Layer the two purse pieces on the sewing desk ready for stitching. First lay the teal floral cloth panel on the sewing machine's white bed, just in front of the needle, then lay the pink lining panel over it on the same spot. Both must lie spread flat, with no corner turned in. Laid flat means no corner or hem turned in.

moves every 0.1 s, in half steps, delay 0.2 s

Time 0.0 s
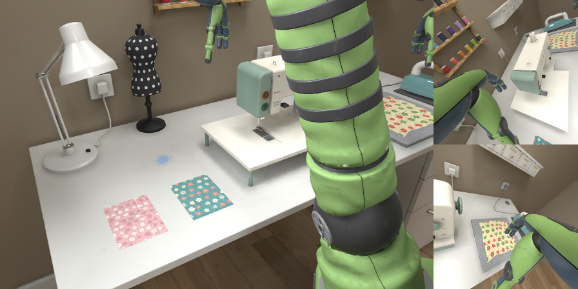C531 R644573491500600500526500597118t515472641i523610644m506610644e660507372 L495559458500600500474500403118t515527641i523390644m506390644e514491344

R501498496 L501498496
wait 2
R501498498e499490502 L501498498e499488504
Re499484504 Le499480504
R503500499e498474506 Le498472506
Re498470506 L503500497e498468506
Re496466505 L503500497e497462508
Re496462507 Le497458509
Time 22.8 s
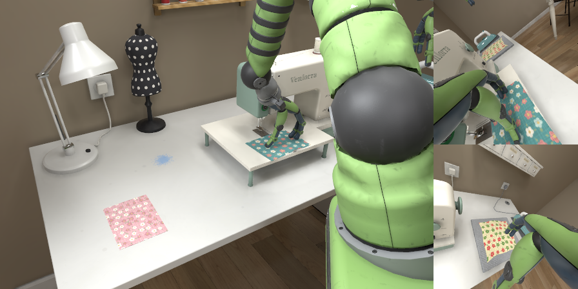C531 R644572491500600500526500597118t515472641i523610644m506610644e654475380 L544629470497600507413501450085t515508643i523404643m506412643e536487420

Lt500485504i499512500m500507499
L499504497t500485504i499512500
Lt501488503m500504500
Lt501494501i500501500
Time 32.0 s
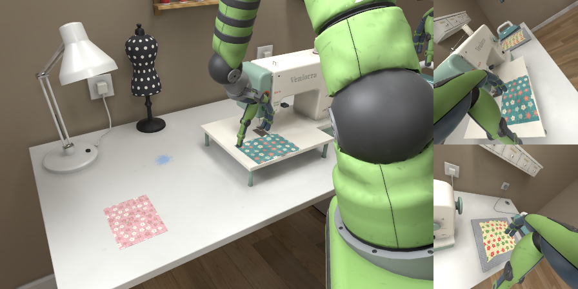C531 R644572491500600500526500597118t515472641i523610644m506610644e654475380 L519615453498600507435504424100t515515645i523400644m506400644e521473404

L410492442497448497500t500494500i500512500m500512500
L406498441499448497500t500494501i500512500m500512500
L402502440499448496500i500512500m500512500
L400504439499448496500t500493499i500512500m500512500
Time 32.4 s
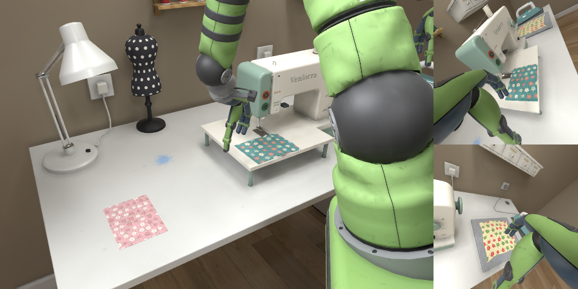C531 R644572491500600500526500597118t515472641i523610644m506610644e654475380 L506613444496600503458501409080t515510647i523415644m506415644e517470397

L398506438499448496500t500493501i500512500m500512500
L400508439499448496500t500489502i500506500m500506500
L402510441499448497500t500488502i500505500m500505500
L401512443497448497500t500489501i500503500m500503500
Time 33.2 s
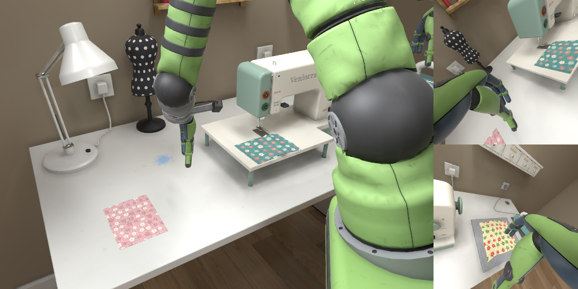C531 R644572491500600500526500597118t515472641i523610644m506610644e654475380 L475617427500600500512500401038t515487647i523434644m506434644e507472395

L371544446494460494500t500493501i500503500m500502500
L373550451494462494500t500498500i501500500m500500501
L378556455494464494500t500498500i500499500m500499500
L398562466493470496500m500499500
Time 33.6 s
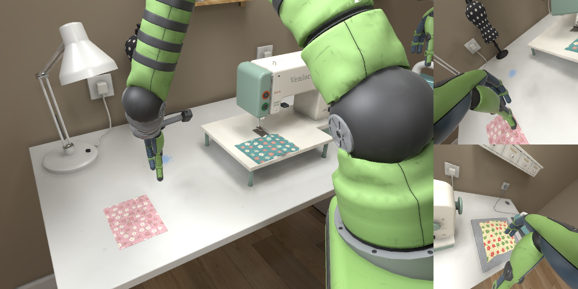C531 R644572491500600500526500597118t515472641i523610644m506610644e654475380 L456623420504600498534497406033t515484647i523436643m506435644e500480399

L417570476494478498500
L446576492498486499500
L467580504
L482574509
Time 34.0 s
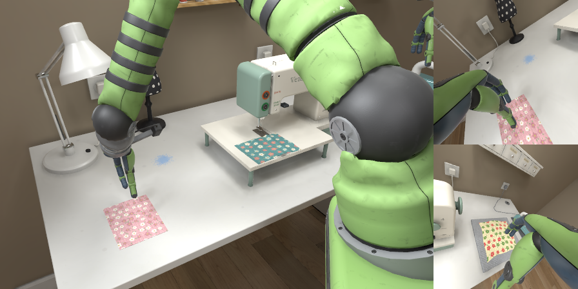C531 R644572491500600500526500597118t515472641i523610644m506610644e654475380 L440633415508600495548492412034t515483647i523435644m506434644e492492404

L492562510
L497540508
hold
L500506500
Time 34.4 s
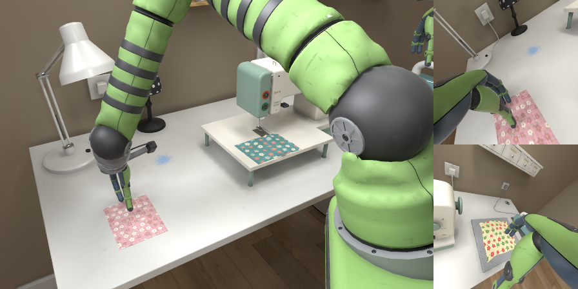C531 R644572491500600500526500597118t515472641i523610644m506610644e654475380 L437644416508600496550492414034t515483647i523435644m506435644e487504409

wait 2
L501498498
L501502498
L503506499499500502500
L503508499
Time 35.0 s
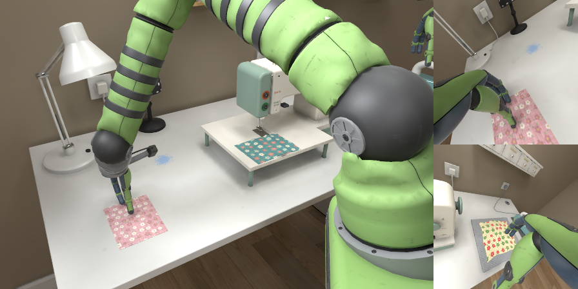C531 R644572491500600500526500597118t515472641i523610644m506610644e654475380 L437646417507600496550493414034t515483647i523435644m506434644e487507410

L504510501
L504508499
L503508499
L503506499
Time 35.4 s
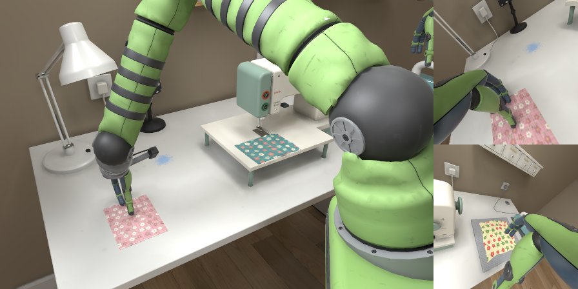C531 R644572491500600500526500597118t515472641i523610644m506610644e654475380 L437647417507600496550493414034t515483647i523435644m506435644e487508411

L503506497498500499500
L503504497i501499501
Lm500499501
Lt500501500
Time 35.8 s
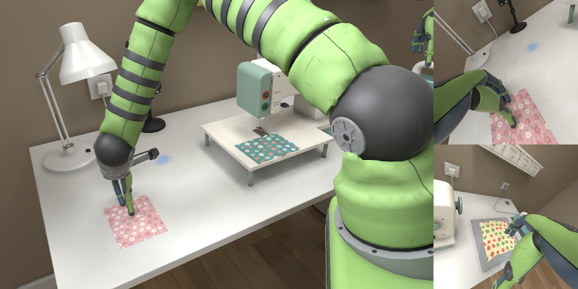C531 R644572491500600500526500597118t515472641i523610644m506610644e654475380 L437648417506600496550493414033t515483647i523435643m506435643e487509411

L503502497t500497500i500501501m500502501
Lt500495500i500504500m500504500
Li500504500m500504500
Lt500495500i500505500m500505500
Lt500495500i500504501m500504501
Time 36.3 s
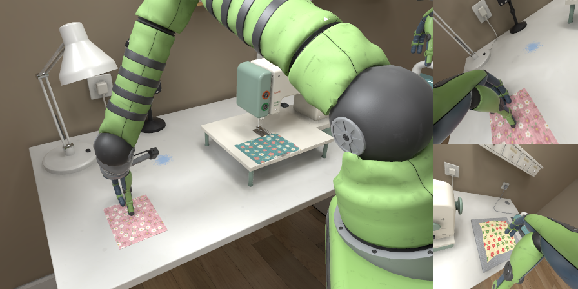C531 R644572491500600500526500597118t515472641i523610644m506610644e654475380 L437648417507600495550493414029t515481647i523437644m506437643e487509411

Lt500495500i500504501m500504501
Lt500495500i500505500m500505500
L503504497t500495500i500505500m500505500
Lt500495500i500505500m500505500
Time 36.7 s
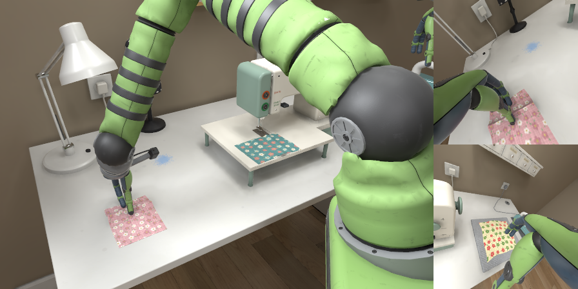C531 R644572491500600500526500597118t515472641i523610644m506610644e654475380 L437648417507600495550492414019t515477647i523443644m506443644e487509411

Lt500495500i500505500m500505500
Lt500495500i500505500m500505500
L501502498t500495500i500505500m500505500
Lt500495500i500505500m500505500
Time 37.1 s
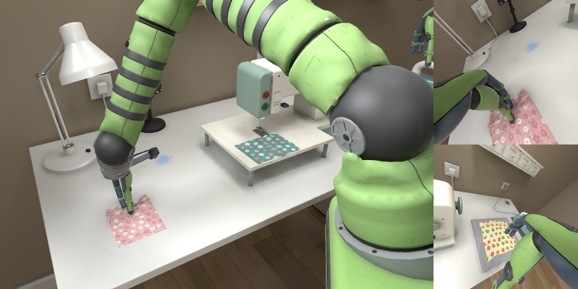C531 R644572491500600500526500597118t515472641i523610644m506610644e654475380 L437648417507600495550492414010t515474646i523449644m506449644e487509411

Lt500495500i500505500m500505500
Lt500495500i500505500m500505500
Li500504500m500504500
Lt500499500
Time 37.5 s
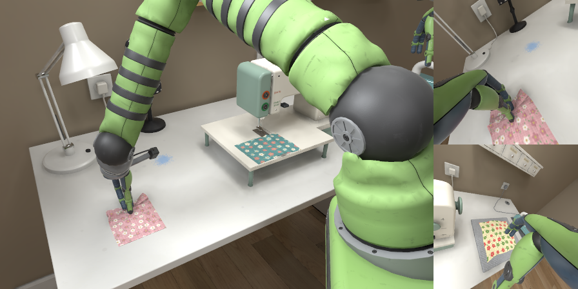C531 R644572491500600500526500597118t515472641i523610644m506610644e654475380 L437648417507600495550492414002t515472646i523455644m506455644e487509411

L503504497t500494500i499504498m500502498
Lt501487499i498507496m500504497
L503502497t501482499i497509495m500505497
hold
hold
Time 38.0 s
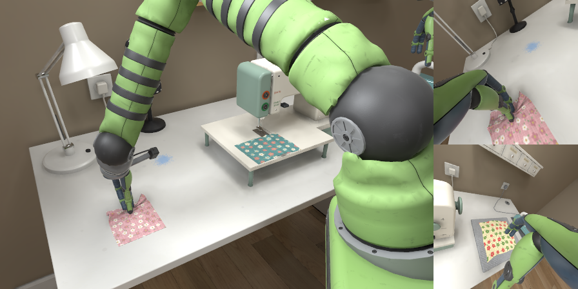C531 R644572491500600500526500597118t515472641i523610644m506610644e654475380 L437648417507600495550492414000t515471646i523459644m506458643e487509411

hold
L501496498
L504484493
L508468490m499505497
L512444483
L513422479
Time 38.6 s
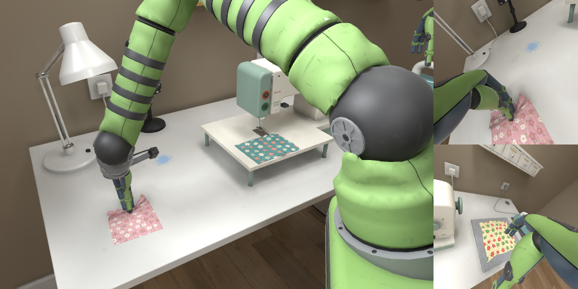C531 R644572491500600500526500597118t515472641i523610644m506610644e654475380 L437647417507600495550492414000t514470646i523460643m507458644e487508411

L515406473
L516398472
L516398472
L515404473500500500500
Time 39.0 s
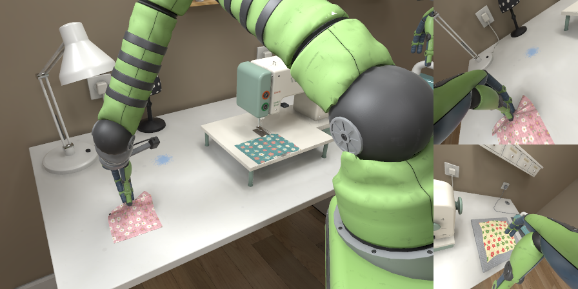C531 R644572491500600500526500597118t515472641i523610644m506610644e654475380 L439638414507600495550492414000t514470646i523460643m506458644e490499407

L513420479
L510436482
L508460488
hold
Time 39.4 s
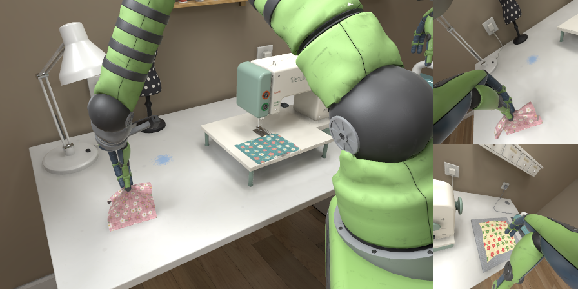C531 R644572491500600500526500597118t515472641i523610644m506610644e654475380 L441623410506600495550493414000t514470646i523460643m506458644e494484399

hold
hold
hold
hold
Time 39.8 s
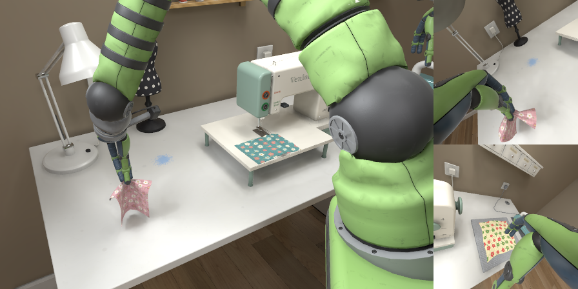C531 R644572491500600500526500597118t515472641i523610644m506610644e654475380 L442618409506600495550492414000t514470646i523460643m506458644e496480395

hold
hold
hold
hold
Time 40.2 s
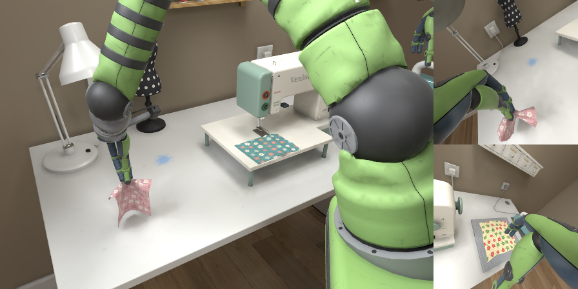C531 R644572491500600500526500597118t515472641i523610644m506610644e654475380 L442618409507600495550492414000t514470646i523460643m506458644e496480395

hold
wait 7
L515496507502506501500
L530494517502514501500
L552492528502524501500
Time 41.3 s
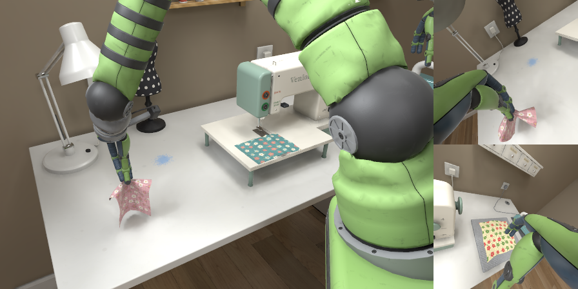C531 R644572491500600500526500597118t515472641i523610644m506610644e654475380 L442618409507600495550492414000t514470646i523460643m506458644e496480395

L569492538502532501500
L586490550502540501500
L601490557503546499500
L608490562503550499500
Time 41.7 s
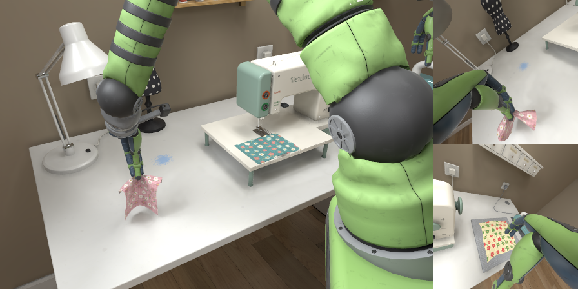C531 R644572491500600500526500597118t515472641i523610644m506610644e654475380 L449618414505600495539493408000t514470646i523460643m506458644e498478395

L610490562504552499500
L608492562504552499500
L601492557504554499500
L583494547502554501500
